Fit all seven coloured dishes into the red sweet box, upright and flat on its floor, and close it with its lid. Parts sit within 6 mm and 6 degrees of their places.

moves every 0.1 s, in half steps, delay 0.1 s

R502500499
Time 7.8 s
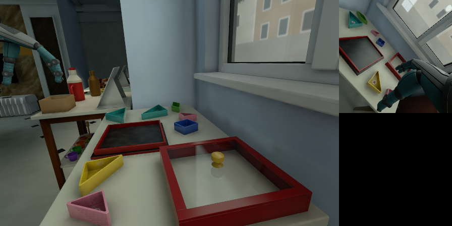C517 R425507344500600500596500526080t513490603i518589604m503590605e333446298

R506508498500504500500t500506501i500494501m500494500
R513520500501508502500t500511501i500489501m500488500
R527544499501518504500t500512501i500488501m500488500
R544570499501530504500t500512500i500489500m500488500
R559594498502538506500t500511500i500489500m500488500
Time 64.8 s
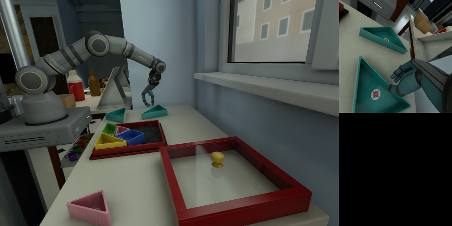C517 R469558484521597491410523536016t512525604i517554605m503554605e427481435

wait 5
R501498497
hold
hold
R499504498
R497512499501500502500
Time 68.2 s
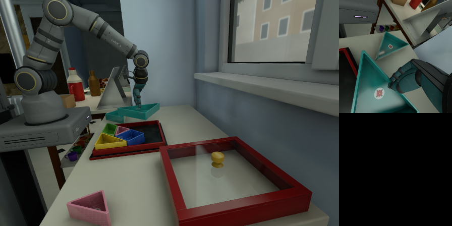C517 R460551444510595471462531587001t513532604i517545605m503545605e406455415

R487502441492532495500
hold
R497500486497508499500
hold
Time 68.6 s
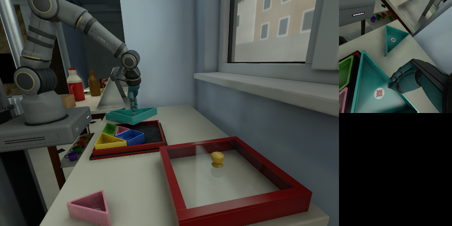C517 R457551432506593464484536592001t513532605i517545605m503545605e400452413

hold
hold
R500498500496496499500
R501500502494494500500
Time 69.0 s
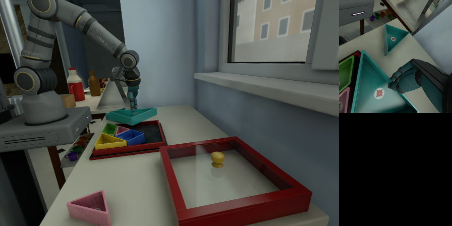C517 R457551432506593464485537592001t513532605i517545605m503545605e399451413

R499504503492492501500
R499510503492492501500
R498518501t500512496m501497499
R498526501496496499500
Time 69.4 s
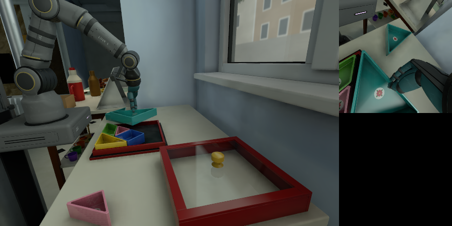C517 R456552432507592461482540590001t513532605i517545605m503545605e400452414

R497524497
R496520495
R494510489
R491504488
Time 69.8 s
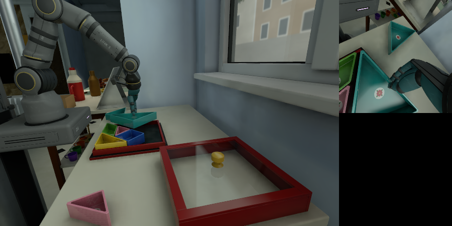C517 R456556432508591459480541589001t512532605i517545605m504546605e402453414

R493502488
R495502491
R498508494
R499514496
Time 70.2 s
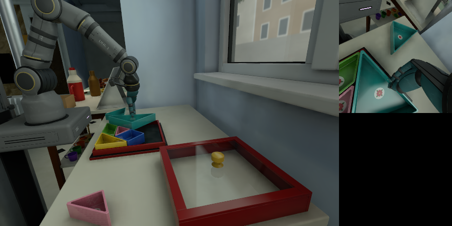C517 R455557430508591459480541589001t512532605i517545605m504546605e402452413

R499522498
R499526498
R496524501
R495520504
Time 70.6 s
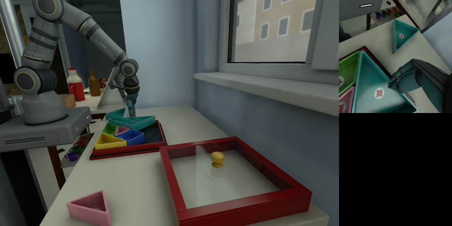C517 R455560430508591459480541589001t512532605i517545605m504546605e404453413

R493512505
R495506504
hold
R498500501
